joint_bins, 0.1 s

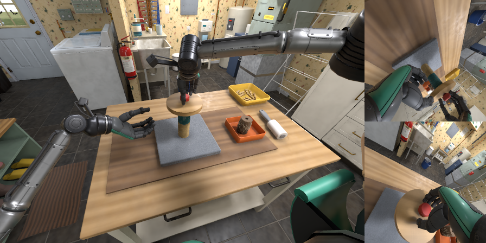R joints 119 45 -117 104 69 -72 84, 546 -191 253, -1 -1 -100, 93 -36 0, 46, tips 15 16 124, 21 77 125, 4 78 126, -13 78 121, -27 80 109. L joints 34 25 -33 100 75 -61 132, 515 -40 221, 19 -97 13, -18 9 98, 42, tips 15 -18 124, 21 -75 125, 4 -75 125, -13 -76 122, -27 -77 109. Torso joints 349. Base. Head -19 40. Camera 96 -27 554, 70 -25 -67, -32 -95 1

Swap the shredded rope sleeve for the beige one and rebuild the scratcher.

127 137 128 127 142 150 80 122 128 128 128 128 128 128 128 128 128 128 128 128 128 128 128 128 128 128 128 128 128 128 111 128 128 128 128 128 128 128 128 128 128 128 128 128 128 128 128 128 128 128 128 128
